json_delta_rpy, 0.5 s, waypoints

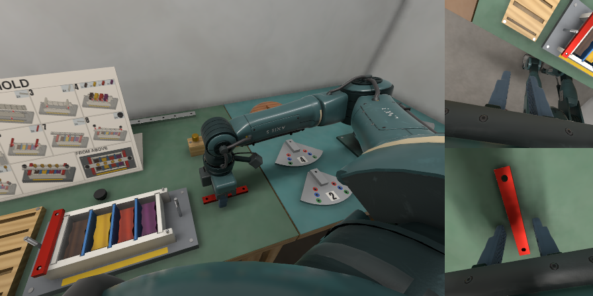R 346 -192 12, 0 0 -100, -97 25 0, 42. L 326 311 238, -1 -1 -100, 1 -100 1, 27. Base. Camera 99 -44 466, 61 -39 -69, -53 -85 0

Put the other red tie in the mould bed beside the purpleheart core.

{"right": {"position": {"x": 0.1, "y": -0.1, "z": 0.6}, "grip": 0.00}, "left": {"rotation": {"roll": 0.0, "pitch": 0.0, "yaw": -0.3}}, "base": {"forward": 0.1, "left": -0.4, "turn_left": 0.0}}
